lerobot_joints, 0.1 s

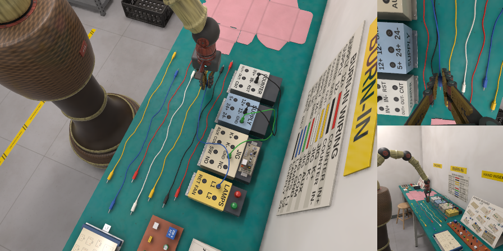R joints 5 45 40 63 2 30 -86, 687 -55 61, 4 1 -100, -98 18 -3, 10. Torso joints 402. Base. Camera 711 -587 895, -8 38 -92, 99 11 -5
{"j1.pos": 5.2, "j2.pos": 44.9, "j3.pos": 40.0, "j4.pos": 62.7, "j5.pos": 1.5, "j6.pos": 29.9, "j7.pos": -86.4, "grip.pos": 7, "t1.pos": 402.2, "forward.pos": 0.0, "left.pos": 0.0, "turn_left.pos": 0.0}

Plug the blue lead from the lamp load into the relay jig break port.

{"j1.pos": 5.1, "j2.pos": 37.6, "j3.pos": 40.8, "j4.pos": 67.2, "j5.pos": -4.6, "j6.pos": 28.9, "j7.pos": -84.6, "grip.pos": 0, "t1.pos": 402.3, "forward.pos": -0.1, "left.pos": -0.1, "turn_left.pos": 0.0}
